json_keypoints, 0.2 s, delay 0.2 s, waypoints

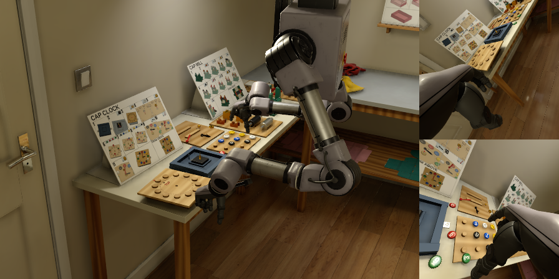R 333 -400 150, 5 -11 -99, 74 -66 11, 71, tips 15 -12 123, 26 104 124, 5 44 75, -11 40 66, -27 38 59. L 240 251 113, 0 1 -100, -72 70 0, 63, tips 15 -8 124, 24 -86 125, 5 -86 125, -11 -40 66, -27 -38 59. Base. Camera -193 1593 1037, 29 -86 -42, -95 -32 0
{"right": {"points": [326.9, -385.9, 268.7, 299.2, -369.2, 144.5, 366.7, -429.8, 154.8], "thumb": [15.0, -12.3, 123.0], "index": [25.8, 104.4, 124.5], "middle": [5.0, 43.7, 74.6], "ring": [-11.3, 40.2, 66.2], "little": [-27.1, 37.7, 59.5]}, "left": {"points": [240.4, 250.7, 233.3, 210.6, 280.2, 113.5, 269.8, 222.4, 113.1], "thumb": [15.3, -8.1, 124.2], "index": [24.0, -85.8, 125.2], "middle": [5.0, -85.8, 125.3], "ring": [-11.3, -39.9, 66.2], "little": [-27.1, -37.7, 59.2]}, "base": [0.0, 0.0, 0.000]}

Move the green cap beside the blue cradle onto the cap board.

{"right": {"points": [336.2, -346.9, 264.6, 303.5, -320.2, 143.4, 371.7, -380.8, 146.0], "thumb": [15.0, -12.0, 123.1], "index": [25.9, 105.4, 124.4], "middle": [5.0, 43.4, 74.7], "ring": [-11.2, 40.4, 65.7], "little": [-26.8, 37.8, 59.4]}, "left": {"points": [240.2, 249.8, 233.0, 210.2, 279.5, 113.3, 269.6, 221.6, 112.7], "thumb": [15.3, -8.4, 124.2], "index": [23.8, -86.1, 125.2], "middle": [5.0, -86.5, 125.4], "ring": [-11.5, -39.7, 65.6], "little": [-27.1, -37.7, 59.1]}, "base": [0.2, -0.2, 0.000]}
